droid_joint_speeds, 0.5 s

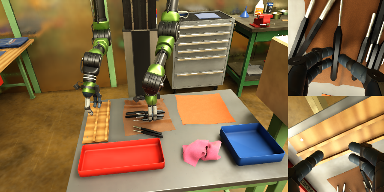R joints -3 4 93 -12 -58 -161, 558 -213 953, 0 1 -100, -97 23 0, 44, tips 0 -31 146, 12 30 147, -12 30 147. L joints -16 30 46 14 -108 24, 555 68 893, 8 2 -100, -99 -14 -9, 8, tips 0 12 145, 12 -13 147, -12 -13 147. Torso joints 806. Base. Camera 1395 76 1560, -84 -4 -54, -3 100 -4

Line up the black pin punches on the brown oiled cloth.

[0.00, 0.00, 0.00, 0.00, 0.00, 0.00, 0.65, 0.000, 0.000, 0.000, 0.000, 0.000, 0.000, 0.000, 0.000, 0.000, -0.11, -0.02, 0.06, -0.40, -0.08, -0.54, 1.00, 0.000, 0.000, 0.000, 0.000, 0.000, 0.000, 0.000, 0.000, 0.000, 0.000, 0.000, 0.000, 0.000]
